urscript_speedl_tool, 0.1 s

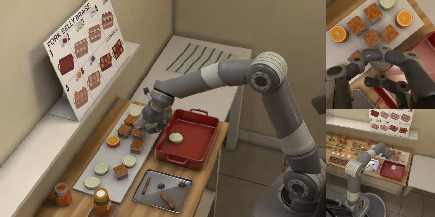R -60 1259 1384, -19 90 38, 89 -1 46, 50, tips 0 -36 176, 30 -21 141, 0 37 180, -30 -21 141. Base. Camera 1376, -1 65 76, 100 1 0

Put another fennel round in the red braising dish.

speedl(in_tool([0.049, 0.233, 0.027, 0.00, 0.00, 0.00]), a=5)
rq_move(197)
set_thumb([0.000, 0.000, 0.000])
set_index([0.000, 0.000, 0.000])
set_middle([0.000, 0.000, 0.000])
set_ring([0.000, 0.000, 0.000])
set_base([0.000, 0.000, 0.00])
